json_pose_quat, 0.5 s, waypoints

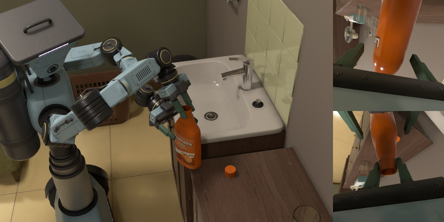R 462 -374 265, 30 -41 -86, 81 58 0, 36. L 452 -355 177, 43 -87 -26, 90 44 0, 106. Camera 105 -1406 1141, 21 76 -62, 95 -31 -6
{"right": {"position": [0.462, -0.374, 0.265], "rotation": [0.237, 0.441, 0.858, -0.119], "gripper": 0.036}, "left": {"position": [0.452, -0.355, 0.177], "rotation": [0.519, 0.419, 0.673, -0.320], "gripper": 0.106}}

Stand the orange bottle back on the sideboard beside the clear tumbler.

{"right": {"position": [0.461, -0.373, 0.269], "rotation": [0.238, 0.440, 0.857, -0.120], "gripper": 0.024}, "left": {"position": [0.414, -0.277, 0.200], "rotation": [0.518, 0.418, 0.673, -0.323]}}
